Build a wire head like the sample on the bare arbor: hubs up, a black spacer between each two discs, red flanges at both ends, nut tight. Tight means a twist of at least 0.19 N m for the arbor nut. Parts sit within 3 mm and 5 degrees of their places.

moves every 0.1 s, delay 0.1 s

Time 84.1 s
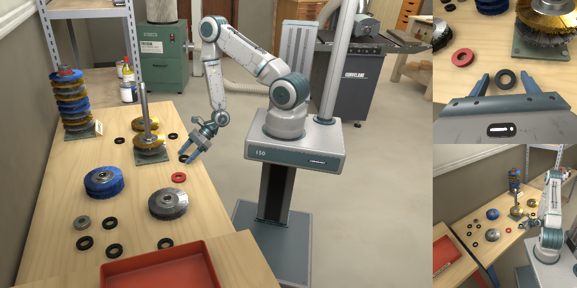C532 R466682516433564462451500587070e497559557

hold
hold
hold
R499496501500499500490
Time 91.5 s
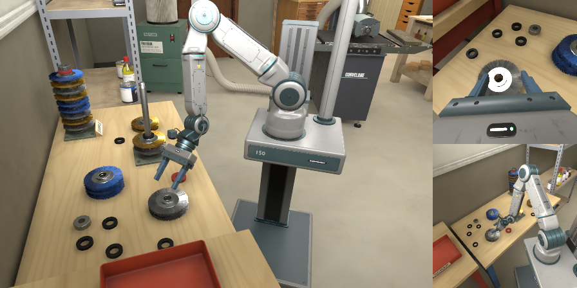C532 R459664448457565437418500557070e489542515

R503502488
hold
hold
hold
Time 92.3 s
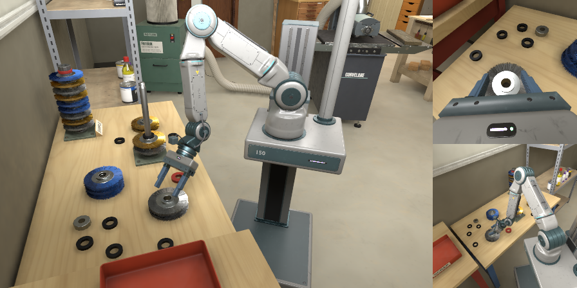C532 R460666443456564437418500557070e487545509

R500517500e489518501
R501511500
R500506500
hold
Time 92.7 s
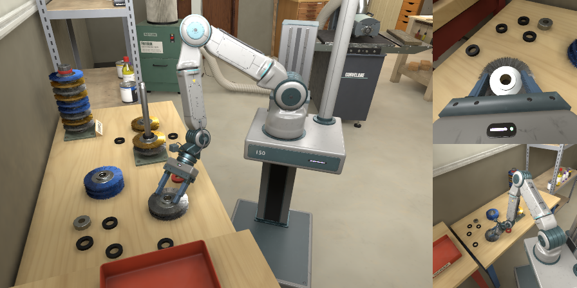C532 R460673443457564437418501557070e482552508

R500501500
R500500500500500500460
R500500500
hold
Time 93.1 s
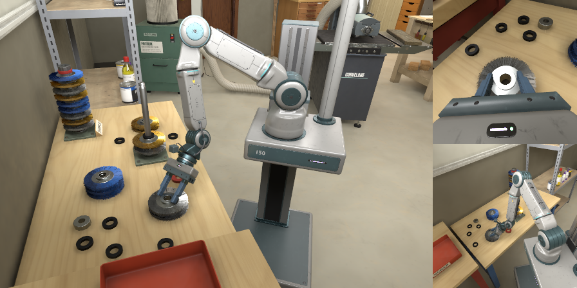C532 R460674443457564437418501557045e482553508

hold
R499498501500500501490
R498493504500501501490
R497484509500503500490
R494470518499506500500
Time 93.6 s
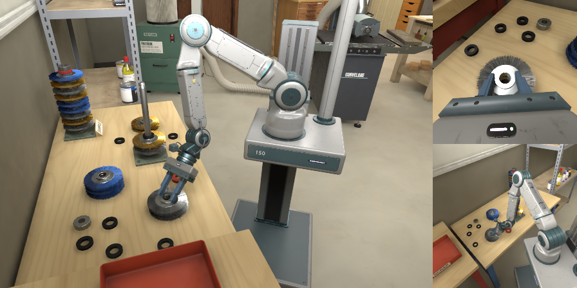C532 R459672444456564437418500558044e482552508

R492457525499509500500
R490450530500511500500e539453517
R490447530500512500500e546452515
R489446530500513501500e551454510
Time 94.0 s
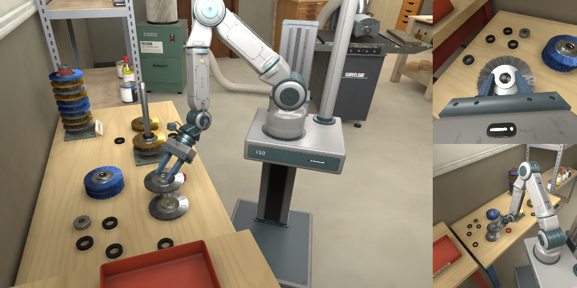C532 R456656454449565444426500568044e493537513

R490446529500513501500e556455498
R491446529500514501500e559458490
R492445529499516501500
R493445530499517501500
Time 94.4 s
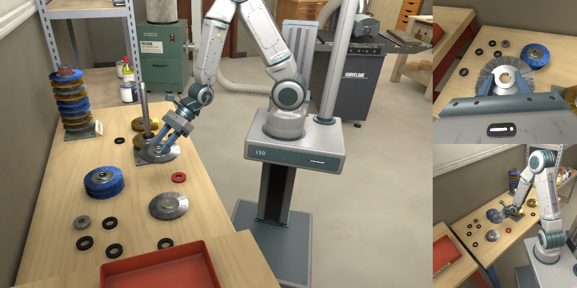C532 R452634466438564454440500580044e515519514

R495446531499517502500
R496448533499515502500
R496450534499514503500
R495456534499512503500
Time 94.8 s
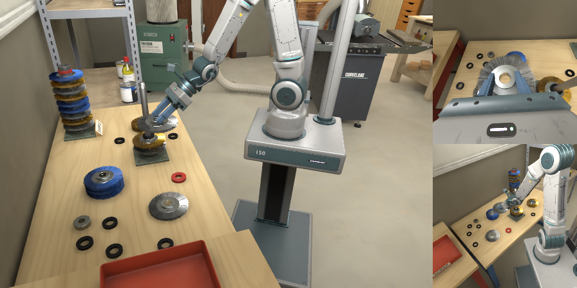C532 R450616477430563467458500591044e541507508

R495463532499509502500
R492469532499506502500
R490473533499505501500
R486476534
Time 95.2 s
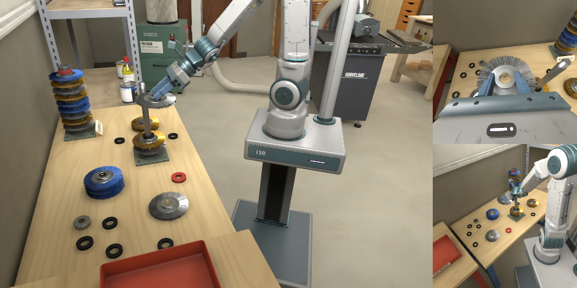C532 R448600492424560477471500596044e556505503

R483479535500501500500
R478483540501498500500
R474487543501497499500
R471495546501496497500
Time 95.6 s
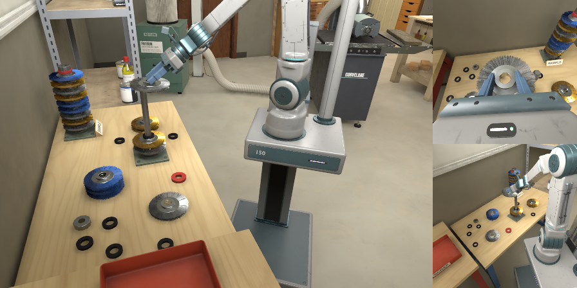C532 R440592507424561477471500596044e555505505

R472501544501496497500
R478506534501497498500e474508526
R486505522501498499500
R494503510
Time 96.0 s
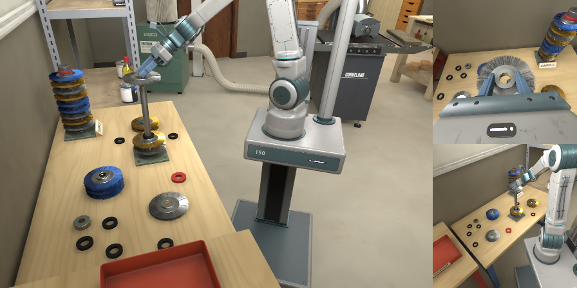C532 R430593522428564474466500594044e544507516

hold
R500499500500500500500
hold
R501499500
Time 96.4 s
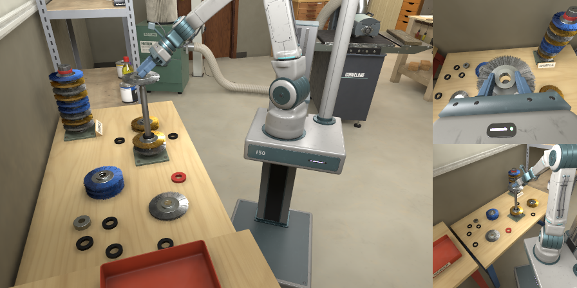C532 R429593524428565474466500594044e542508518

R501501500
R501504500
R501509500
R501513500
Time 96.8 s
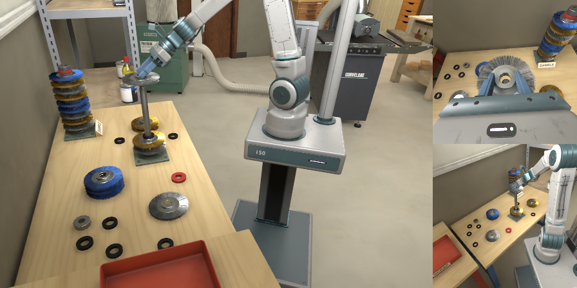C532 R429595524428565474465500594044e541508518

R501517500
R501520500
R500524500
R500528500
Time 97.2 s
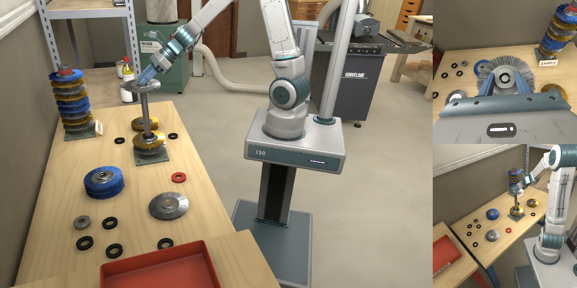C532 R429602524428564474466500594044e538510521

R500534500
R500539500e479514521
R501543500
R501544500
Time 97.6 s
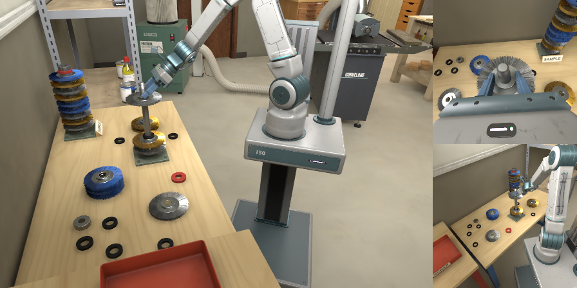C532 R429616524428564474466500594044e531514528

R501544499
R500544499
R500543500
R500541500e470524510
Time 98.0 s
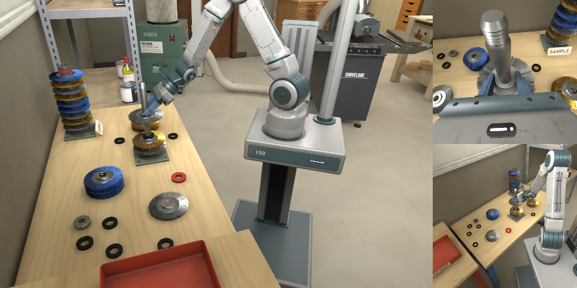C532 R429632524428564473466500594044e519521534

R501537500e474523509
R501532500e477521507
R501525500e482517505
R501517500e487513503
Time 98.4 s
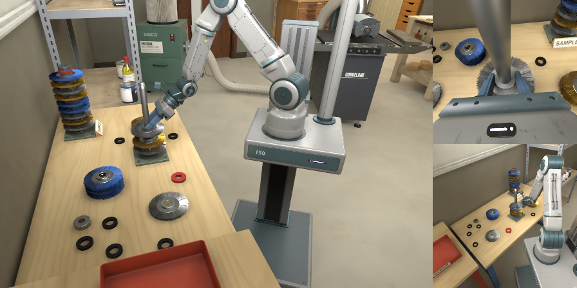C532 R429649524428564473466500594044e508531537

R500511500500500500526e493508502
hold
hold
R501500500
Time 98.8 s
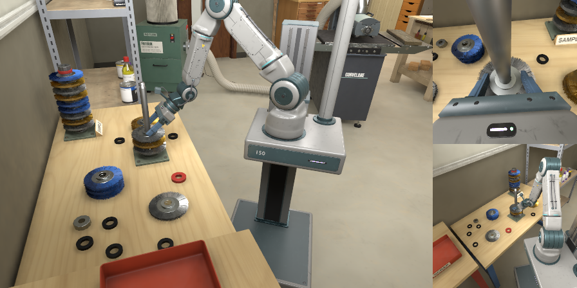C532 R429653524428564473465500594070e504535538

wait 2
R506498502
R513496506
R524491515500501501500
R531488524500503501500
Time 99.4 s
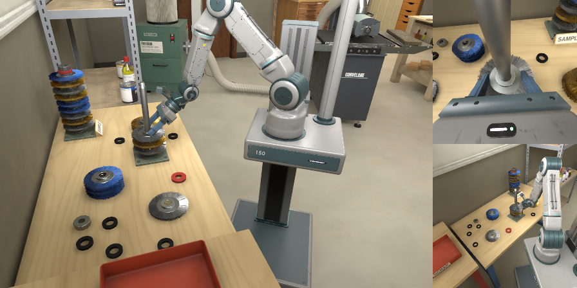C532 R430653524428564473466500594070e506533538

R532488535499504501500
R529494542499504501500e523493520
R522507546500504500500e514505526
R516520545500505500500e503515529
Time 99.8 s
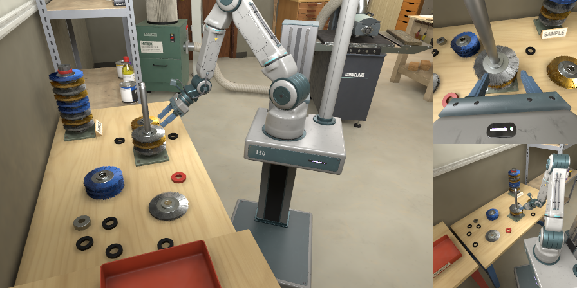C532 R443648537426563476470500595070e515529543

R509532541500505499500
R504539537500504499500
R501541533500504499500
R500539529500504499500
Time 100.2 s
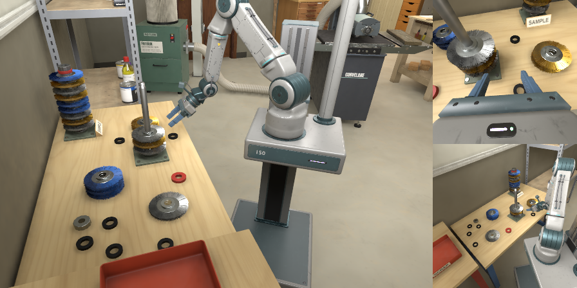C532 R447659554425563481476501597070e513538555

R500530522501503500500
R499519514501502500500
R500508506e500508506
R500502502
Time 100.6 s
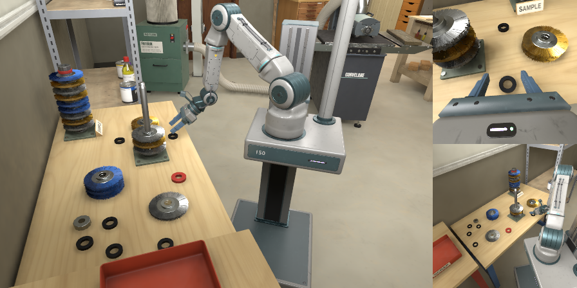C532 R447672563425564484480500598070e509549562

hold
hold
hold
R500510500
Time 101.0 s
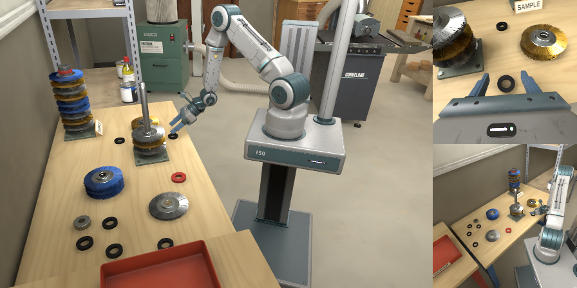C532 R447672564425564485481500598070e509550563

R500519500
R500523500
R500518500
R500512499
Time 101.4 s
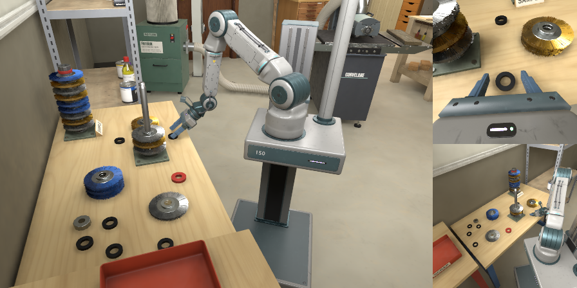C532 R447679564425564485481500598070e507555564

R500507500
hold
hold
R500500500500500500460
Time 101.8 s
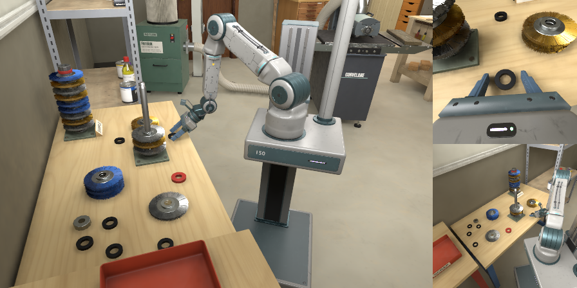C532 R447682564425564485481500598070e505558565

hold
hold
hold
R500498499500500500490
R500493498500499500490
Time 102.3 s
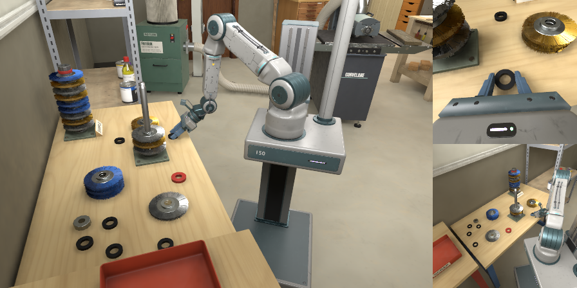C532 R447682564425564485481500598044e505558565

R498485497500497500490
R496471494500495500500
R494458491500492500500e517466489
R493448488500491500500
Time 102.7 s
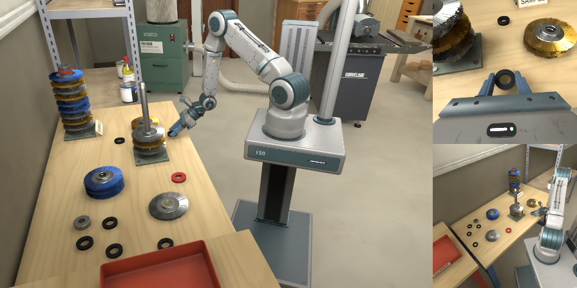C532 R446676563425564482477500597044e507553563

R492446488500491500500
R491446486500492500500
R491446485500492500500
R492446484500492500500
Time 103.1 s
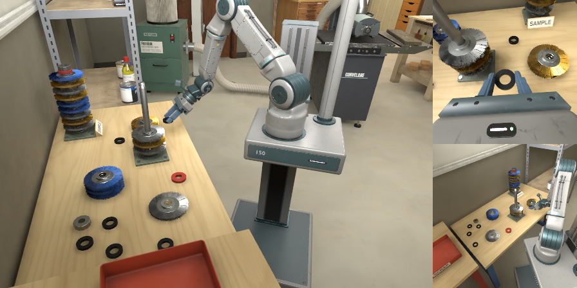C532 R444658559428564474467500594044e515537555

R491446484499493501500
R491446484499494501500e521472474
R492446484500495500500e521474473
R493446484500495500500e521476472
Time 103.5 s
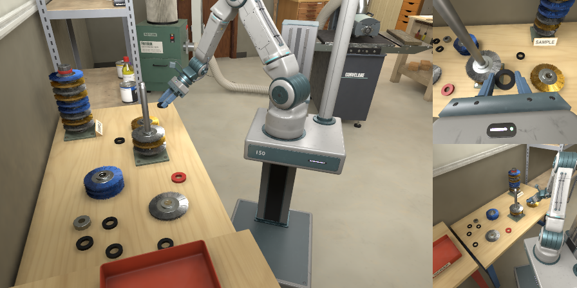C532 R440634551431564466457501590044e522524544

R493446483500495500500
R493447483499495500500
R492448481500495501500
R490451475500495501500
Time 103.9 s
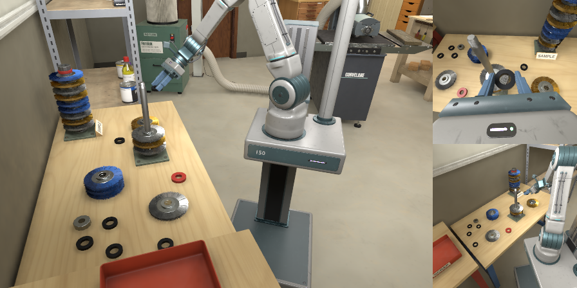C532 R437612545434564462450500587044e531515532

R488456469500494500500
R486470463499494500500
R485486460499494500500
R487500467500495500500
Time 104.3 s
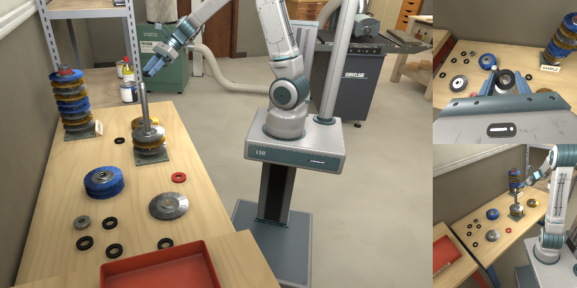C532 R433595533437564457444500583044e535511523

R491505479
R496505491500499500500
hold
hold
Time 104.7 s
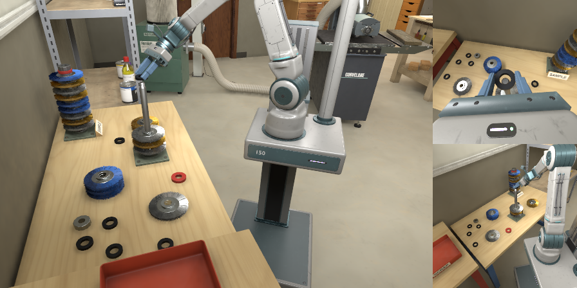C532 R429596523439564454440500580044e533511522

hold
R500503500
R500507500
R500513500
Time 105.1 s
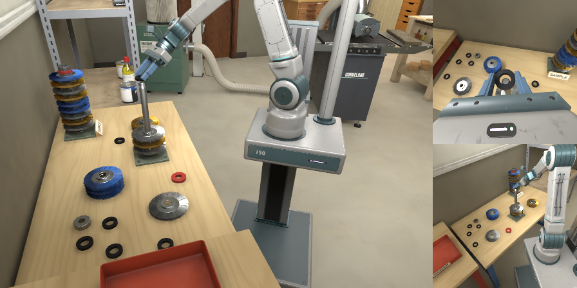C532 R429597523439564454440500580044e533512522

R500516500
R500520500e492506510
R500524500
R500530500
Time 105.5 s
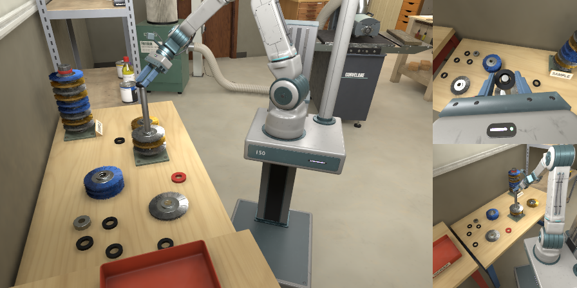C532 R429604523439564454440500580044e530513524

R500535500
R500541500
R500545500
R500547500
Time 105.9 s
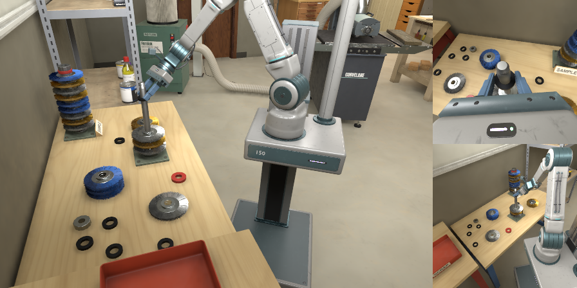C532 R429616523439564454440500580044e524518530

R501546500e478522523
R501545500
R500544500
R500539500
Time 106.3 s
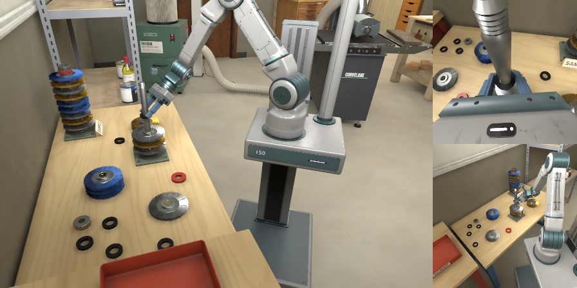C532 R429635523439564454440500580044e515526538

R500532500
R501523500
R501517500500500500526
R500509500
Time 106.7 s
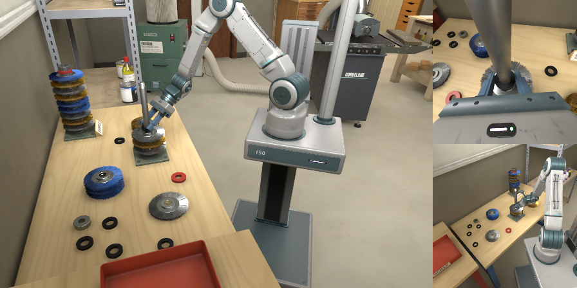C532 R429649523439564454440501580044e507535544

hold
hold
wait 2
R506498505500501500500
R514496508500502500500
